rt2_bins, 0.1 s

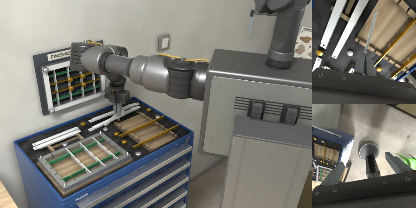R 488 12 497, 0 0 -100, 0 -100 0, 110. L 390 600 87, 0 0 -100, -23 -97 0, 4. Base. Camera -797 114 850, 85 22 -49, 26 -96 3

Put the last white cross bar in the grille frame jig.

0 128 128 128 128 128 128 0 111 132 128 128 129 143 254 128 128 128
